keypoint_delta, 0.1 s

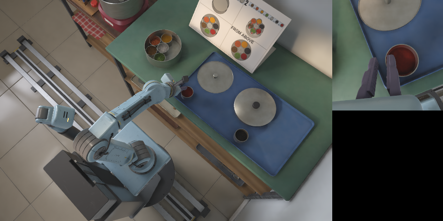R 15 1103 498, 64 66 39, 53 -1 -85, 17. Base. Camera 1166, -6 94 33, 100 6 0

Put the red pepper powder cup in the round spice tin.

R500512502501500500501500500 B500500500
